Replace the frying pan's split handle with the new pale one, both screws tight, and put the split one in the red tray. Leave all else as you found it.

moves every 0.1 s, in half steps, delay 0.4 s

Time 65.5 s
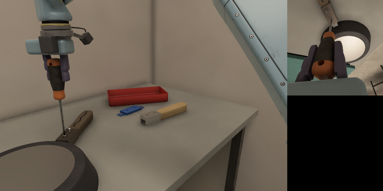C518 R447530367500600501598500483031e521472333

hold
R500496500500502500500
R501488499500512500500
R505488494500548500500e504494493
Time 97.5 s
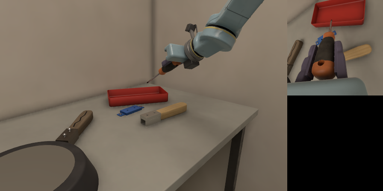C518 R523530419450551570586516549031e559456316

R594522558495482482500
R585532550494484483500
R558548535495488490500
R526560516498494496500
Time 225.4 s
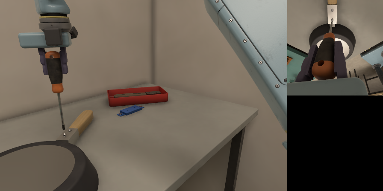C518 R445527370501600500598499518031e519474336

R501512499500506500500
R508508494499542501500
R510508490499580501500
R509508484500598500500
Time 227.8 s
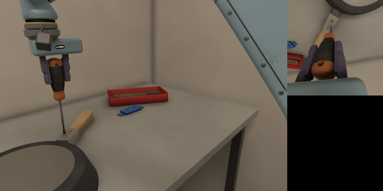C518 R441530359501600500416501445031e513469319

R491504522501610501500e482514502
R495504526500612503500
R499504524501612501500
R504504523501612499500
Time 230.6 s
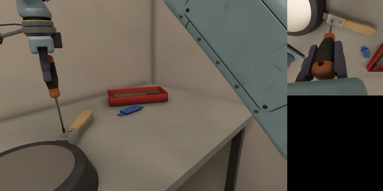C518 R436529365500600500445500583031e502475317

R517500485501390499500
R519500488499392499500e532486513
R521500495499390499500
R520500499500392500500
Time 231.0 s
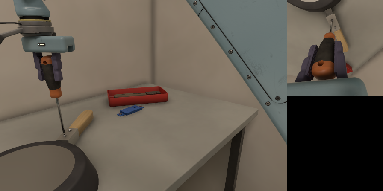C518 R438529361500600500401500512031e507472317

R518498501500394500500
R520498505501396499500
R519500509500400500500
R516500512500398500500
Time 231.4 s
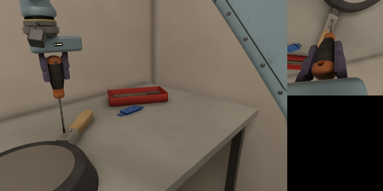C518 R442529359500600500423500436031e513469320

R513500515500400500500
R509500517500400500500
R506500520500398500500
R505500515500420500500
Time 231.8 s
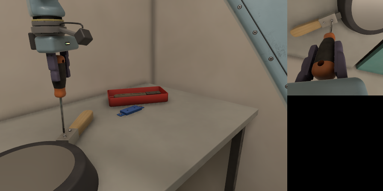C518 R446529360500600500489500401031e518467322

R503500508500452500500
R500506503500482500500
R499514501
R498514496500522500500
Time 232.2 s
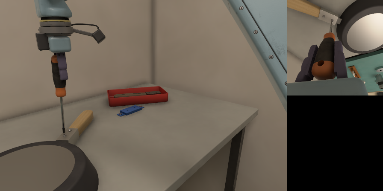C518 R448529364500600500559500419031e520468327

R498506487500564500500
R495506482500592500500
R491506480500602500500
R487506482500606500500
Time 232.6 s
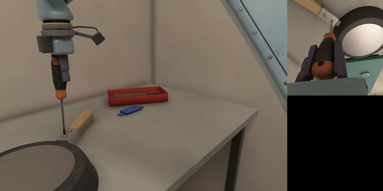C518 R448530365500600500568500427031e521469329

R483506486499604501500
R483506489499606501500
R480506492499606501500e481508491
R479506496500606500500e479510494
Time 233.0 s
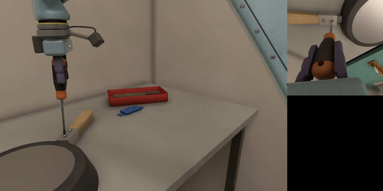C518 R447530361500600500509500400031e519467324

R477506501499608501500
R479506505500610503500
R479506508500610503500
R479506513500614500500
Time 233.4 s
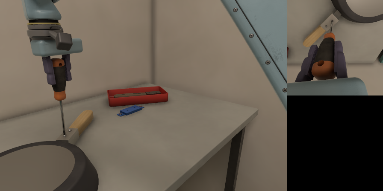C518 R443530359501600500437501423031e515468321

R484504517500614500500
R489504520500614503500
R494504521500612503500
R495504523500614500500
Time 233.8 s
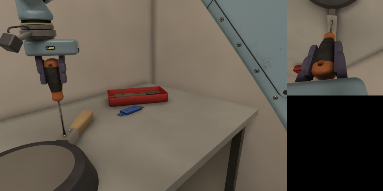C518 R439530360500600500400500493031e510470318

R499506521500614500500
R506504520501616501500
R510504518501612501500
R513506515500612500500
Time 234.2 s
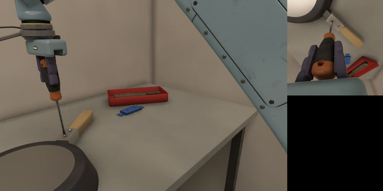C518 R437530364500600499428501569031e504473317

R517506514500614500500
R519506509500614500500
R520506505500614500500
R516506501500586500500
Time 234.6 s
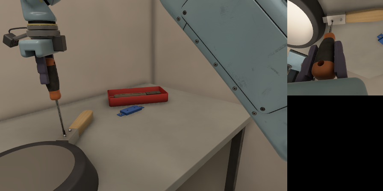C518 R438530368500600500504500600031e501475315

R507504498501542499500
hold
hold
R500504500500500500500
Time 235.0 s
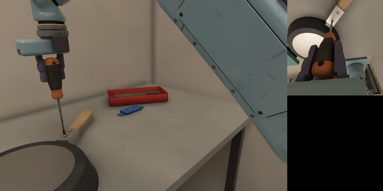C518 R442530370500600500576501565031e499475312

R499496501500496500500
R497488500500486500500
R490488499500450500500
R481494496500412500500
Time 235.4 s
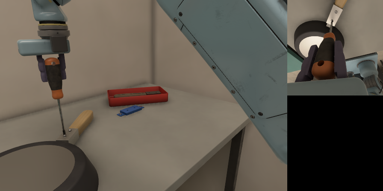C518 R443530370500600500581500558031e499475310

R479500494500394500500
R481500491499392499500
R483498486500386500500
R485502483500384500500
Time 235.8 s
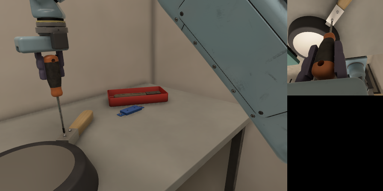C518 R441529370500600500563500578031e499475311

R492500479500386500500e517494514
R495500479500386497500e519492512
R501498479501384499500
R505498477500386500500
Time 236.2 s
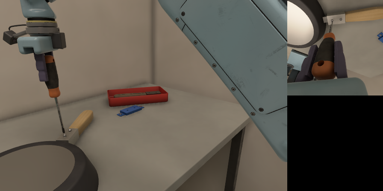C518 R437529368500600500484500599031e500475315

R511500480499386499500
R512500481499388499500
R517500485500390500500
R520498491501390499500
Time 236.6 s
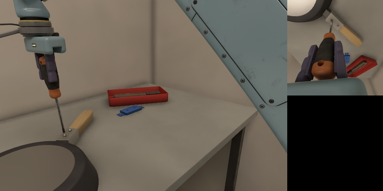C518 R437529363500600500415500552031e504473317

R520500494501390499500
R520500497500394500500
R520500502500396500500
R519498507500398500500
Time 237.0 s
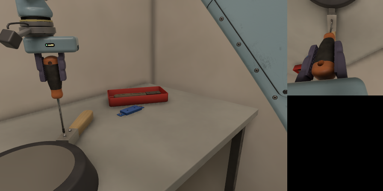C518 R440529360500600500404500472031e510470318

R517500508501398499500
R516500512501398499500
R513500515499398499500
R510500518499398499500
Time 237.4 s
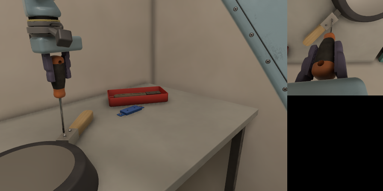C518 R444529359500600500453500412031e515468321

R508500518500398500500
R505500515500420500500
R502502510500454500500
R499506504500480500500
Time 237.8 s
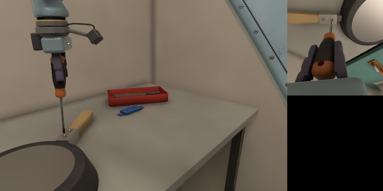C518 R447529362501600500527500404031e519468324

R500512500
R498512496500522500500e503502503
R498506487500564500500
R495506482500594500500
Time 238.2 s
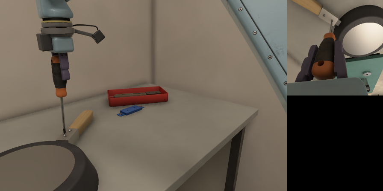C518 R448529365500600500569500428031e521469328

R492506482500604500500
R488506483500602500500
R484506488500602500500
R483506489499604501500
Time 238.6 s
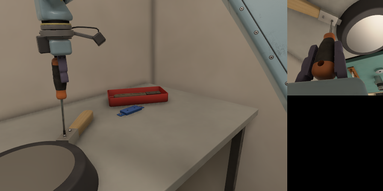C518 R448530363500600500545500411031e521469328

R480506492500608503500
R479506496501608501500
R477506501500610500500
R478506506499608501500
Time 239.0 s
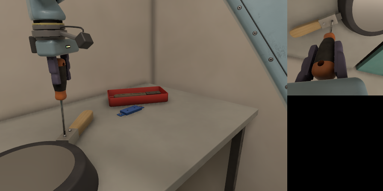C518 R445530360501600500471500404031e517468323

R480504509500608503500
R482506513501614501500
R484506517500612503500
R488504522499614501500
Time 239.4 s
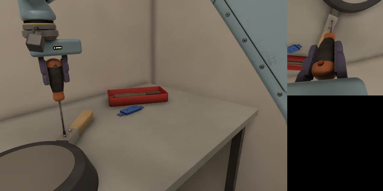C518 R441530359501600500411501453031e512469319

R491504522500614500500
R496504521501614501500
R501504523501618501500
R506504522501614501500
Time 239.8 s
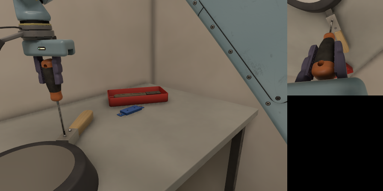C518 R437530362501600500406501534031e506472317

R509504520500614500500
R515504517500614500500
R517506514501614501500e498498487
R520506508501616501500e499494483
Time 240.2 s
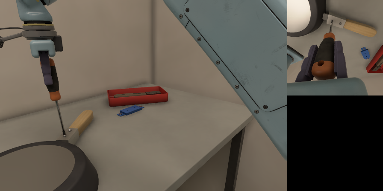C518 R437531366500600500463500593031e502475316

R520506505500614500500
R516506501501586499500
R506506500501538499500
hold
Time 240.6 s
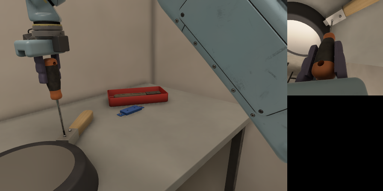C518 R440531370500600500544500590031e500475314

R500506500
R500506500500502500500
R500500500500500500500
R497490500500494500500
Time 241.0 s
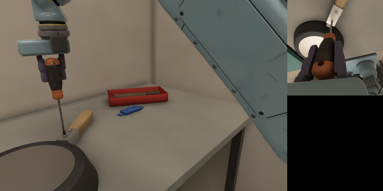C518 R443531370500600500581500559031e499474311

R493488499500466500500
R486492498500424500500
R479498496500396500500
R480500492501390499500
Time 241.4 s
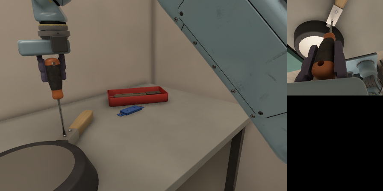C518 R443530370500600500581500559031e499474311

R483500486500386497500
R485498483499386499500
R490500482499384499500
R495500479500386500500
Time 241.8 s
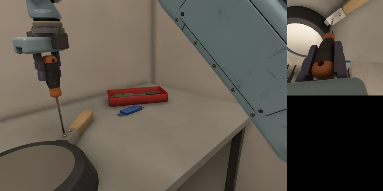C518 R439529369500600500534500594031e500475314

R498500476500382500500
R502498477500382500500
R508500480499386499500
R514500483499388499500
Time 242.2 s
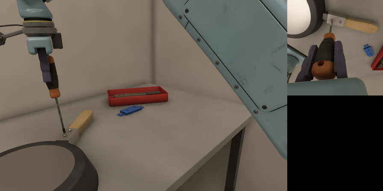C518 R437529366501600500451500587031e502475316

R515498484500388500500
R518500487501390499500
R521500492501392499500
R521500498500394500500
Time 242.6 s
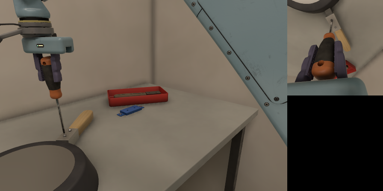C518 R438529361500600500402500519031e506472317

R520500502500394500500
R519500504500398500500e525494520
R519498507501398499500
R516498512501400499500
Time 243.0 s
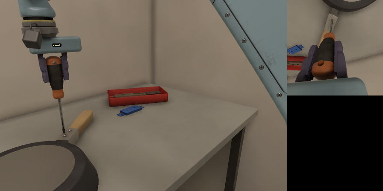C518 R442529359500600500420500440031e512469319

R512500514500398500500
R512502517499400499500
R508500518499402499500
R503500517500412500500
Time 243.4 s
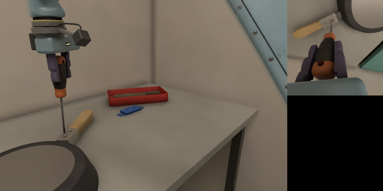C518 R446529360500600500484500401031e517467322

R503500511501442501500
R502504504500472500500
R499510501500492500500
R499514499500512500500
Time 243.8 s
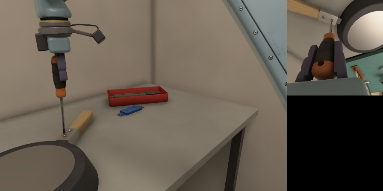C518 R448529364501600500554499416031e520468327

R498508490500552500500
R497506483500586500500
R492506482500602500500
R490506482500602500500
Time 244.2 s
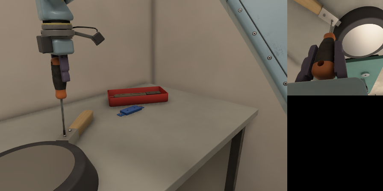C518 R448530365500600500569500428031e521469329

R484506485500604500500
R481506488499604501500
R480506492499606501500
R480506495500606503500
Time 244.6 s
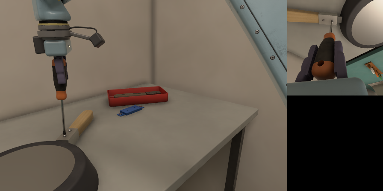C518 R447530362500600500514500401031e519468325

R477506498500608503500
R477506504499610501500
R478506509499608501500
R481506512500610503500e476514499
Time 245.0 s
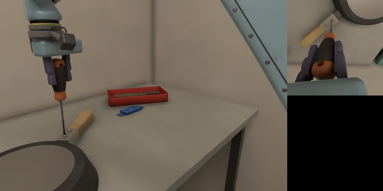C518 R443531359501600500441500419031e515468321

R482506516501616501500
R486504520500616503500
R491504522500614503500
R495504523501614501500
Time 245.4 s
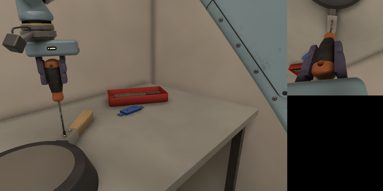C518 R439531360501600500401501486031e509470318

R498506523501614501500
R504504523501616501500
R508504521501614501500
R512506517501612501500
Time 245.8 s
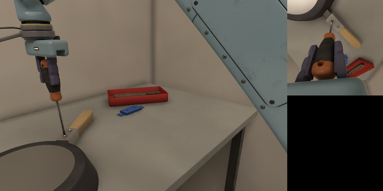C518 R437531364500600500424501564031e504473317

R516504515501616501500
R517506511500614500500
R520506505500614500500
R518504501500598500500
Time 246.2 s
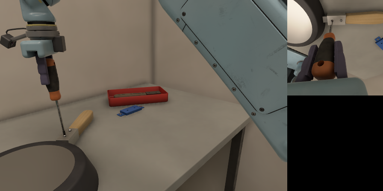C518 R438531368500600499498501600031e501475316

R508504500501556499500
hold
R500504500
hold
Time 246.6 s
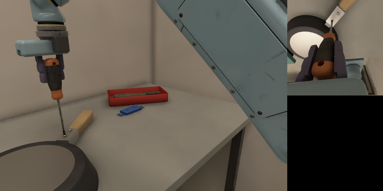C518 R442531370499600500572501569031e499475312

R500502500500500500500
R499494499500496500500
R494488500500476500500
R487490499500436500500
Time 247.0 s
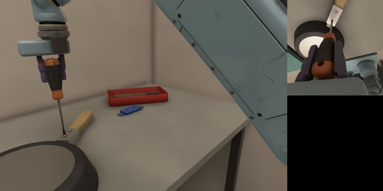C518 R443531370500600500581500558031e499475310

R481496496500402500500
R480500492500390500500
R481498488500386500500
R484500485500384500500
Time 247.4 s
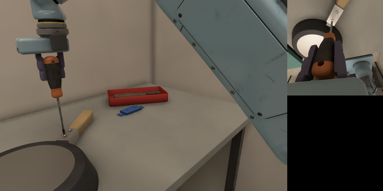C518 R442529370500600500572500569031e499475311

R488500481500382500500
R492500479500382497500
R496500477500384497500
R502500477500386500500
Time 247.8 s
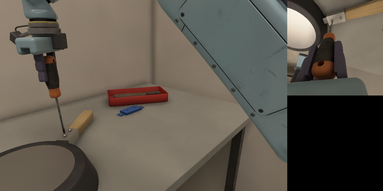C518 R438529368500600500499500600031e500475315

R506498479500386500500e529484510
R512498481499388499500
R514500485499390499500
R517500488500390500500
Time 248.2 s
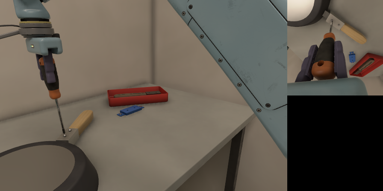C518 R436529364500600500422500563031e503474316

R520500491501390499500
R521498495501392499500
R520500499500396500500
R519500504500398500500
